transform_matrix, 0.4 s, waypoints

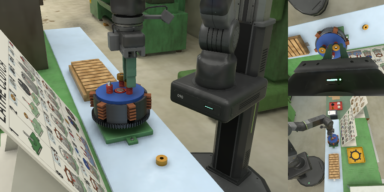R 562 80 141, 0 0 -100, 49 87 0, 24. Base. Camera 1024 594 429, -64 -64 -43, -71 70 0
matrix: -0.870 0.492 0.001 0.562 0.492 0.870 0.000 0.080 -0.001 0.001 -1.000 0.141; gripper: 0.024
base: 0.000 0.000 0.000

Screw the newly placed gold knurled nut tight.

matrix: -0.073 0.997 0.000 0.562 0.997 0.073 -0.001 0.079 -0.001 0.000 -1.000 0.141; gripper: 0.017
